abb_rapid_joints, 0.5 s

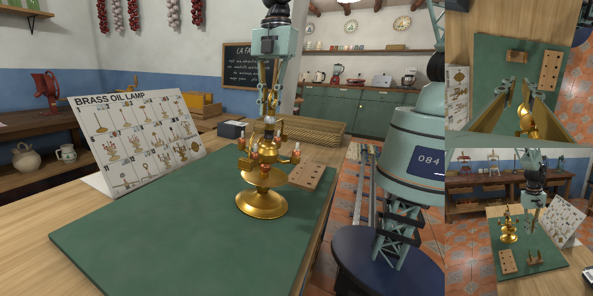R joints 50 32 111 1 37 130, 485 -528 226, 1 2 -100, 1 100 2, 19. Torso joints 162. Camera 1180 -260 355, -79 -50 -35, -55 84 3
MoveAbsJ [49.7,32.1,111.5,1.5,36.8,129.6], vmax, fine, tool0;
g_MoveTo 19.4;
Set_torso [162.1];

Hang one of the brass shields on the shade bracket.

MoveAbsJ [55.6,36.4,114.6,-0.2,28.8,124.4], vmax, fine, tool0;
